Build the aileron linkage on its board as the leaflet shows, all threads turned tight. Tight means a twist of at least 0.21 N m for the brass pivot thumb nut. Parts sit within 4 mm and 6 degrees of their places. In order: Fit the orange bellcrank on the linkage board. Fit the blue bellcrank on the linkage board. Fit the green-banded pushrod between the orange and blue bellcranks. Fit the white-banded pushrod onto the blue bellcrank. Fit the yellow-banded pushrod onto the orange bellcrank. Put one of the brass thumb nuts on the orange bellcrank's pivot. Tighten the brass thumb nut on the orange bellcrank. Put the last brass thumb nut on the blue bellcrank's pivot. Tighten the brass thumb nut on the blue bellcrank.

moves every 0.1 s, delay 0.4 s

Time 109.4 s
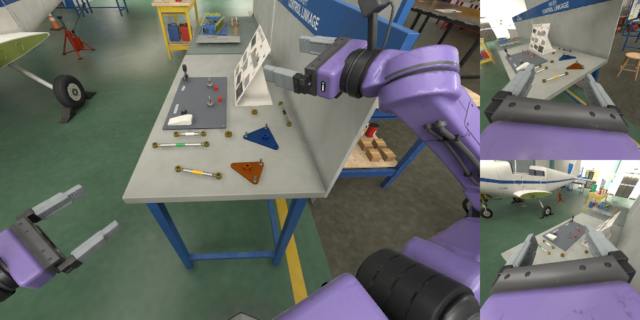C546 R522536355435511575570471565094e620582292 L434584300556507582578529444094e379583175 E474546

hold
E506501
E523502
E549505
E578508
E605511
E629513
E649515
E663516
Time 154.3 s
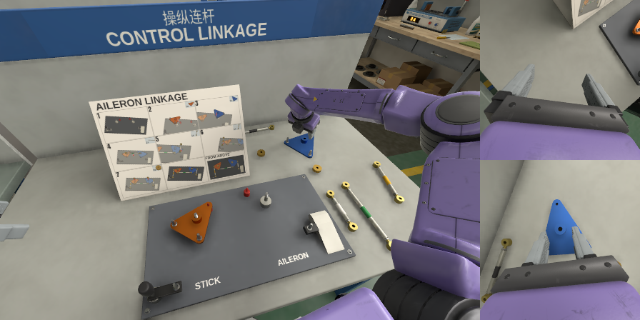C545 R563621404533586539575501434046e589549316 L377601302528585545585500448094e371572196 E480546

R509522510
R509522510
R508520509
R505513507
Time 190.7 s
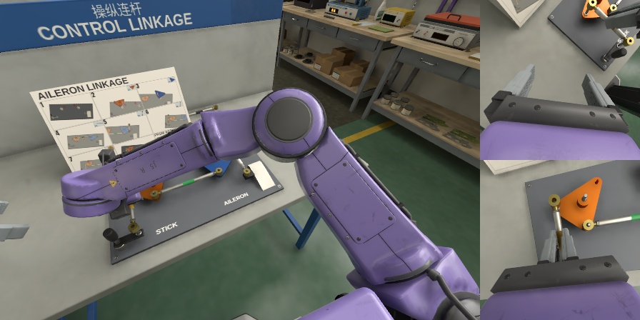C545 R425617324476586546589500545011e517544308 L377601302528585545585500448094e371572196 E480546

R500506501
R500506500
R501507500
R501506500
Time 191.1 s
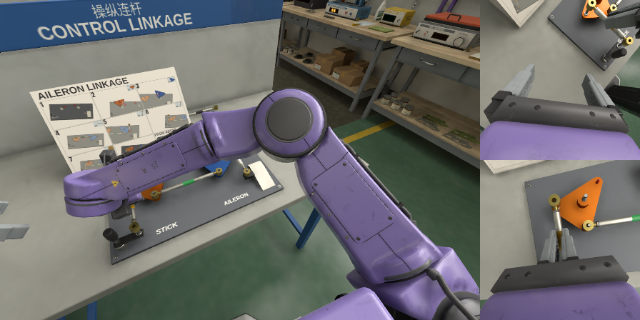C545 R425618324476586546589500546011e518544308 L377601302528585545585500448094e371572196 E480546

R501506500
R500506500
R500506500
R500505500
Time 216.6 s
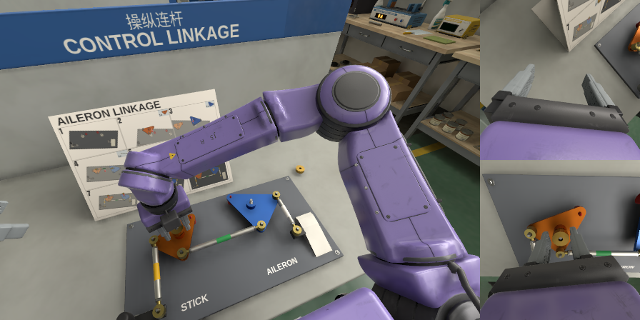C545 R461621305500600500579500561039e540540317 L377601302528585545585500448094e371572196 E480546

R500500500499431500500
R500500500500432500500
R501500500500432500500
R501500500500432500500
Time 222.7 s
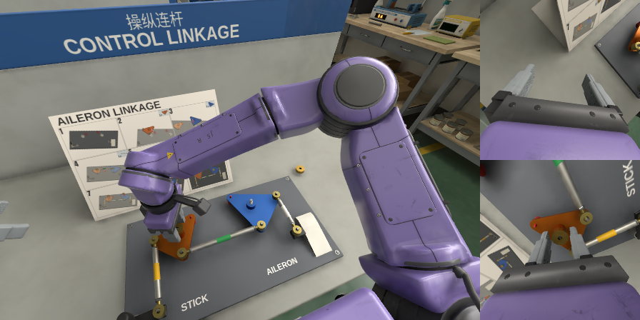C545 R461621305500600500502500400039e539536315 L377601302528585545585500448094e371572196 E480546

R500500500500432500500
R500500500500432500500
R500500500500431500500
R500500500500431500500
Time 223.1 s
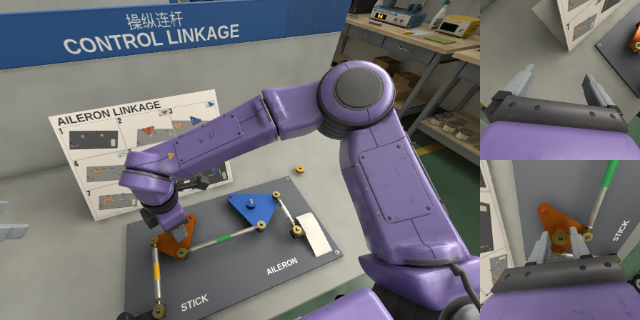C545 R461621305500600500571500429039e540538316 L377601302528585545585500448094e371572196 E480546

R501500500500431500500e500500500
R501500500500432500500
R501500500500432500500
R500500500500432500500
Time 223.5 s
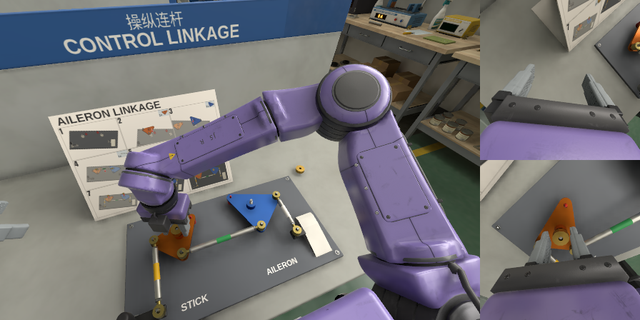C545 R461621305500600500600500504039e540540317 L377601302528585545585500448094e371572196 E480546

R500500500500431500500
R500500500499431500500
R500500500499431500500
R500500500500432500500
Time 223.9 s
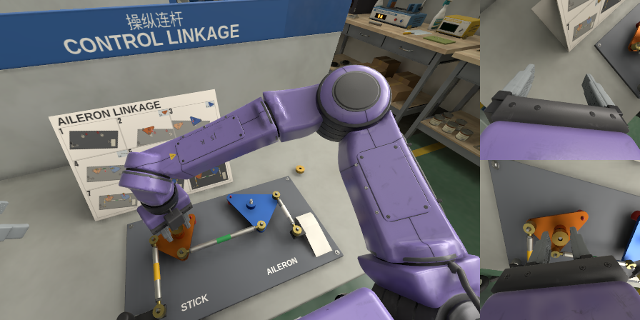C545 R461621305500600500565500576039e540540317 L377601302528585545585500448094e371572196 E480546

R500499500500432500500
R500499500500432500500
R500500500500431500500
R500500500500431500500
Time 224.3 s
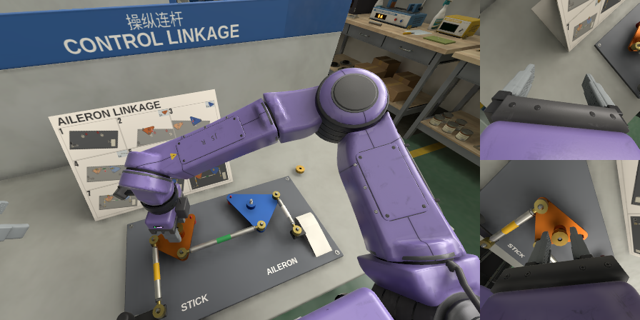C545 R461621305500600500488500599039e540541318 L377601302528585545585500448094e371572196 E480546

R500500500500432500500e499499499
R500500500499432500500
R500500500499432500500
R501500500500431500500
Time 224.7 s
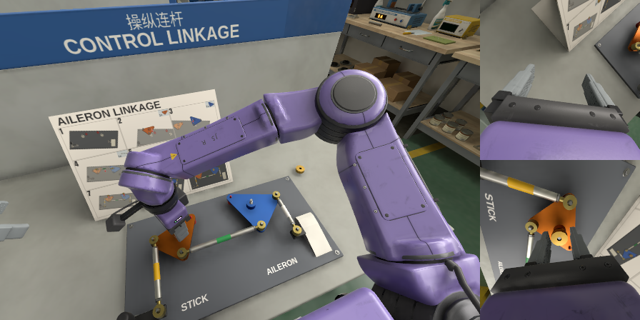C545 R461621305500600500419500559039e541542318 L377601302528585545585500448094e371572196 E480546

R501500500500431500500
R501500500500432500500
R500500500500446500500
R500500500500468500500
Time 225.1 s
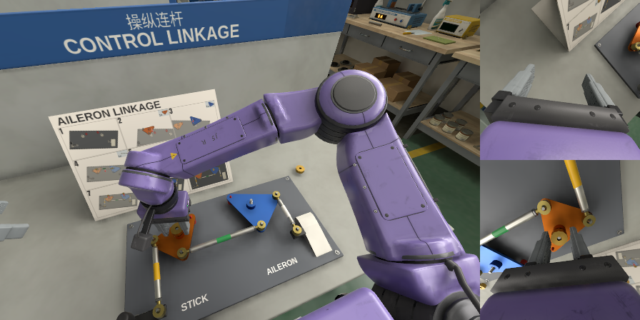C545 R461621305500600500402500481039e541542319 L377601302528585545585500448094e371572196 E480546

hold
R500500500500497500461
hold
hold
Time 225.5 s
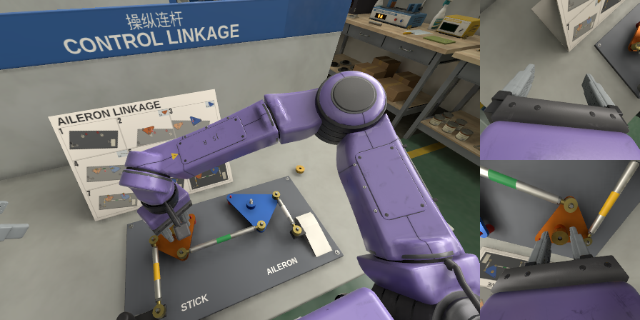C545 R461621305500600500440500420039e541543319 L377601302528585545585500448094e371572196 E480546

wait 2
R500500500500514500500
R500500500500536500500
R500500500500556500500e499496498
R500500500500565500500
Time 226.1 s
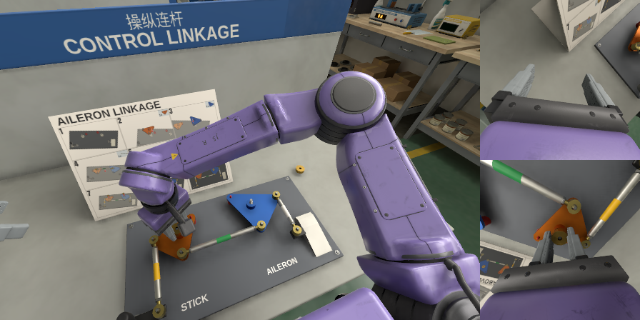C545 R461621305500600500445500417030e541543319 L377601302528585545585500448094e371572196 E480546

R500500500500568500500
R500500500500569500500
R499500499500569499500
R499499499500568499500
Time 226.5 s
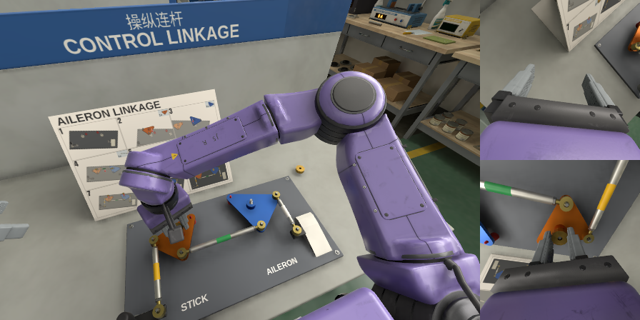C545 R461621305500600500420500440030e541543319 L377601302528585545585500448094e371572196 E480546

R499499499500568499500
R499499500500568499500
R499499500500569500500
R499499500500569500500
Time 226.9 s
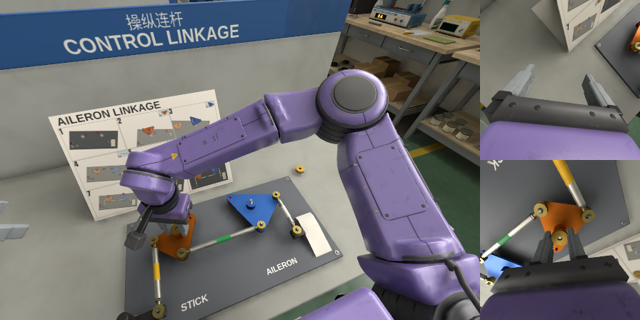C545 R461621305500600500402500517030e541542318 L377601302528585545585500448094e371572196 E480546

R499499500500569500500e498496497
R499499500500569500500
R499499500500568500500
R499499500500568500500
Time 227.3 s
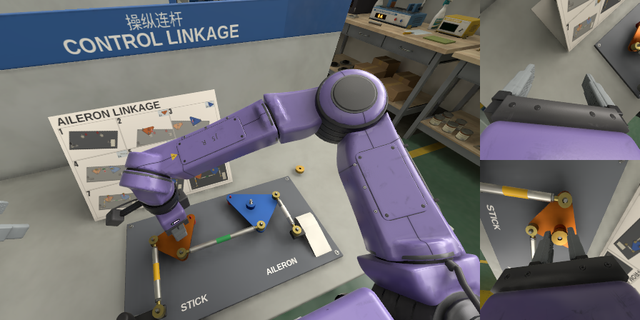C545 R461621305500600500445500584030e540542318 L377601302528585545585500448094e371572196 E480546

R499499500500568499500
R499499500500569499500
R499499501501569500500
R499499501501569500500
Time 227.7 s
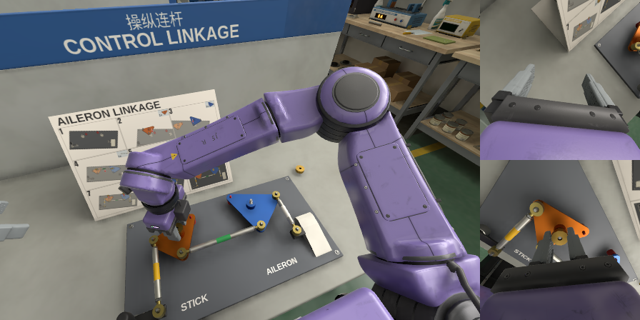C545 R462621305500600500525500597030e540541318 L377601302528585545585500448094e371572196 E480546

R499499501501569500500e498494496
R499499501501569499500
R499499501501568499500
R499499501501568499500
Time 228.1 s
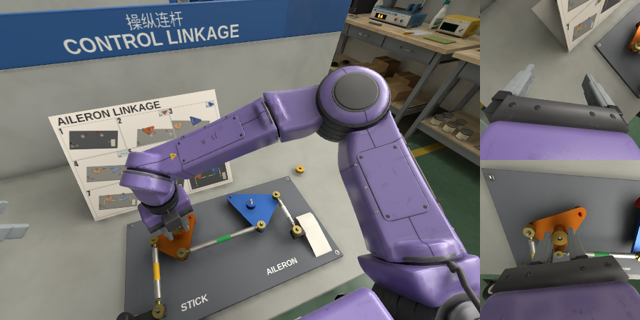C545 R461621305500600499588500548030e540541317 L377601302528585545585500448094e371572196 E480546

R499499501500568500500
R500499501500569500500
R500499501500569500500
R500499501500569500500e498493495
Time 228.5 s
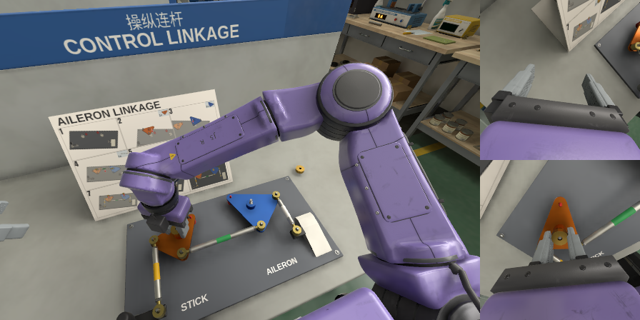C545 R461622305500600500595500468030e540539317 L377601302528585545585500448094e371572196 E480546

R500499500500554500500
R500499500500532500500
hold
hold
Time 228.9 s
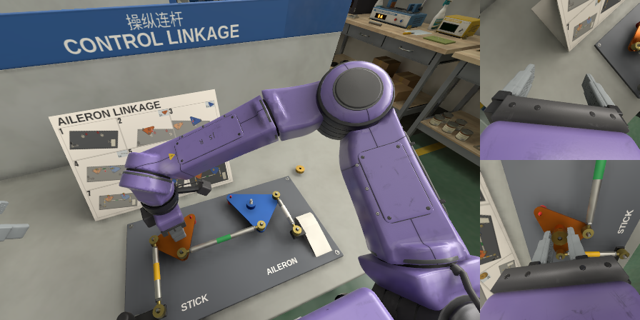C545 R461622305500600500541500409030e540538316 L377601302528585545585500448094e371572196 E480546

hold
hold
hold
R500498500
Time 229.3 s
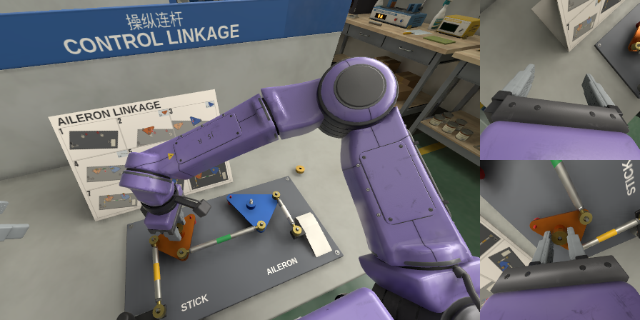C545 R461622305500600500494500400030e539537315 L377601302528585545585500448094e371572196 E480546

hold
hold
R500498500500500500510
R500498500500500500509
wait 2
R500500500500495500500
R500500500500475500500
R500500499500454500500
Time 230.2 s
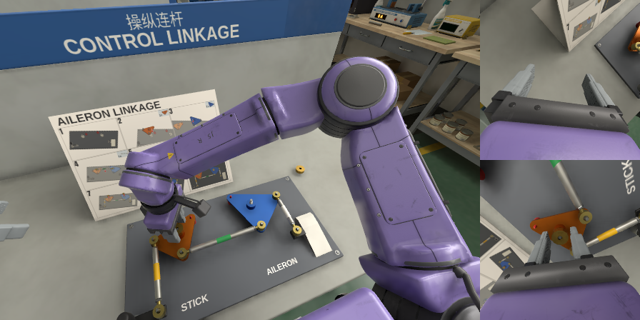C545 R461621305500600500494500400039e539536315 L377601302528585545585500448094e371572196 E480546

R500500499500439500500
R500500499500433500500
R500500500500431500500
R501500500500431500500
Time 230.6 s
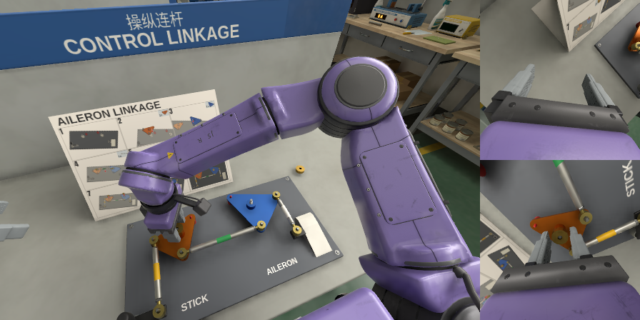C545 R461621305500600500503500400039e539537315 L377601302528585545585500448094e371572196 E480546

R501500500500432500500
R500500500500432500500
R500500500500432500500e499501500
R500500500500431500500
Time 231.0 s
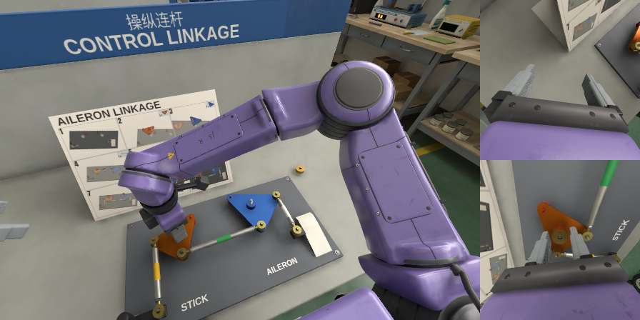C545 R461621305500600500571500430039e540538316 L377601302528585545585500448094e371572196 E480546

R500500500500431500500
R500500500500431500500
R501500500500432500500
R501499501500432500500
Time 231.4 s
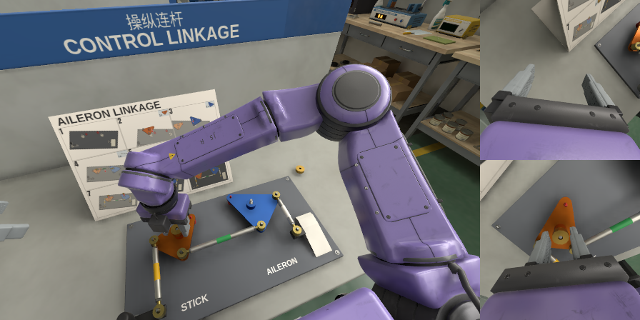C545 R461621305500600500600500504039e540540317 L377601302528585545585500448094e371572196 E480546

R500499500500432500500
R500500500499432500500
R500500500499431500500
R500500500500431500500
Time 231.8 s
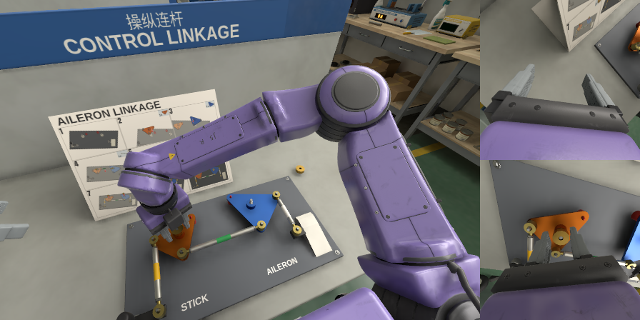C545 R461621305500600500565500576039e540540317 L377601302528585545585500448094e371572196 E480546

R500500500500431500500
R500500500500432500500e499499499
R500500500500432500500
R500500500500432500500
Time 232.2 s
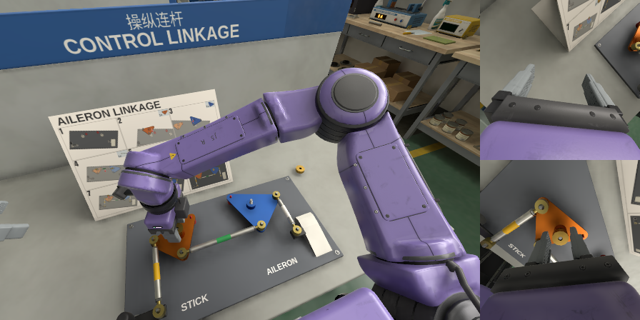C545 R461621305500600500489500599039e540542318 L377601302528585545585500448094e371572196 E480546

R501500500500431500500
R501500500499431500500
R500500500499432500500
R500500500500432500500
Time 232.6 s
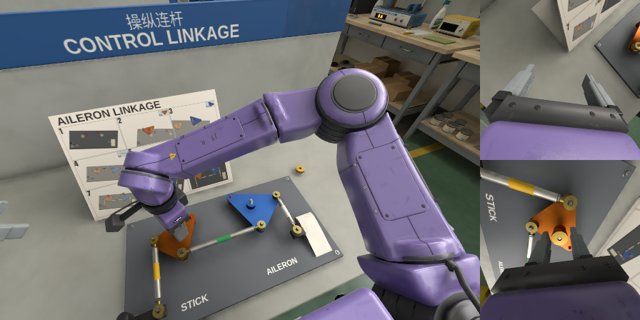C545 R461621305500600500419500559039e540542318 L377601302528585545585500448094e371572196 E480546

R500500500500432500500
R500500500500436500500
R500500500500456500500
hold
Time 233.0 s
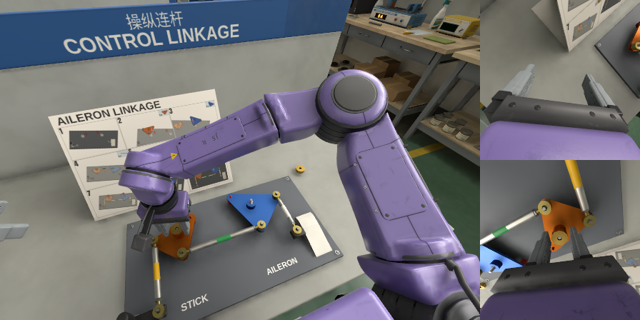C545 R461621305500600500402500481039e541542319 L377601302528585545585500448094e371572196 E480546

hold
R500499499500499500461
hold
hold
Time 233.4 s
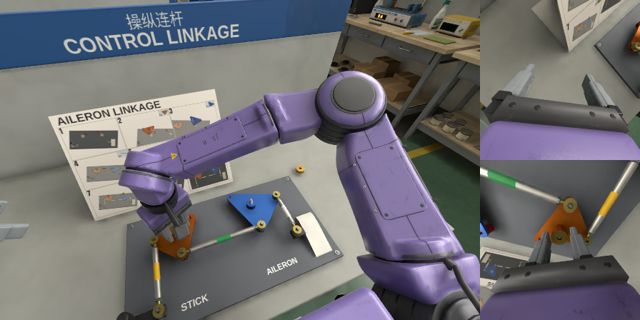C545 R461621305500600500440500420039e541543319 L377601302528585545585500448094e371572196 E480546

R500500500
hold
hold
R500500499500505500500
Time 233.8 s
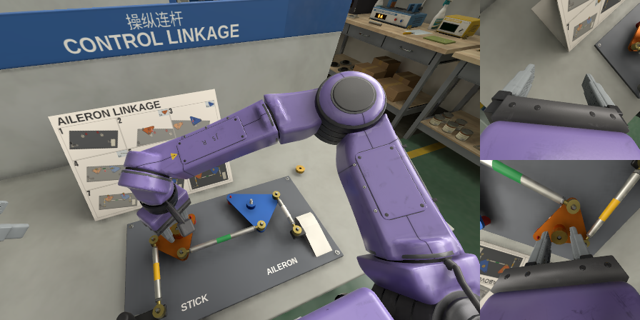C545 R461621305500600500445500417039e541543319 L377601302528585545585500448094e371572196 E480546

R500500499500524500500
R500500499500545500500e499497498
R500500499500560500500
R500500499500565500500
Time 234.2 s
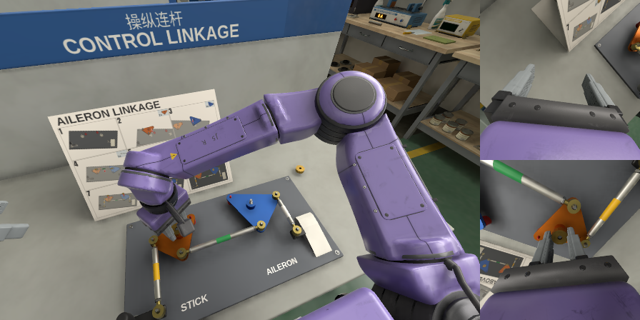C545 R461621305500600500445500417030e541543319 L377601302528585545585500448094e371572196 E480546

R499500499500566500500
R499500499500566500500
R499500499500566500500
R499500499500566500500
